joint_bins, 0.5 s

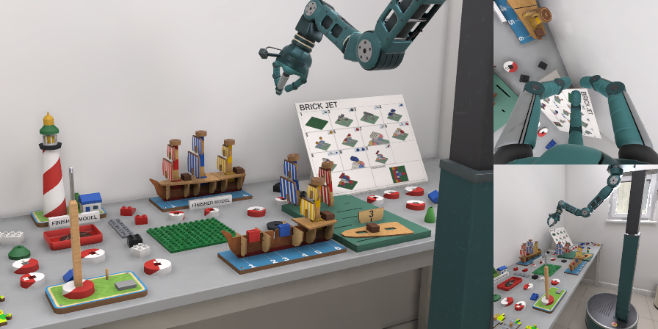R joints -11 37 77 25 -100 46, 672 151 1090, 68 6 -73, 60 -63 50, 18, tips 0 -17 153, 15 9 152, -15 8 152. Torso joints 836. Base. Camera -1066 794 1342, 92 -29 -25, -29 -96 1

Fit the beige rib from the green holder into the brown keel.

149 122 99 113 111 39 31 128 128 128 128 128 128 128 128 128 128 128 128 128
